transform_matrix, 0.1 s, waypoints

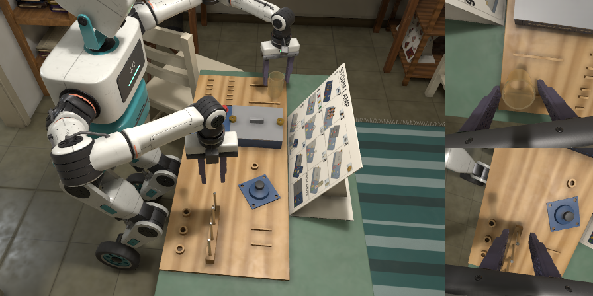R 445 -254 164, -1 1 -100, 97 25 0, 41. L 572 296 78, 0 1 -100, -93 -36 0, 75. Base. Camera 604 -866 1049, -13 63 -77, 98 19 -2
right matrix: -0.255 0.967 -0.007 0.445 0.967 0.255 0.010 -0.254 0.011 -0.004 -1.000 0.164; gripper: 0.041
left matrix: 0.356 -0.934 0.000 0.572 -0.934 -0.356 0.005 0.296 -0.005 -0.002 -1.000 0.078; gripper: 0.075
base: 0.000 0.000 0.000

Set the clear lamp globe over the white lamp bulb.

right matrix: -0.266 0.964 -0.004 0.450 0.964 0.266 0.005 -0.271 0.006 -0.003 -1.000 0.160
left matrix: 0.351 -0.936 0.002 0.572 -0.936 -0.351 -0.001 0.297 0.001 -0.002 -1.000 0.078
base: 0.000 0.000 0.001
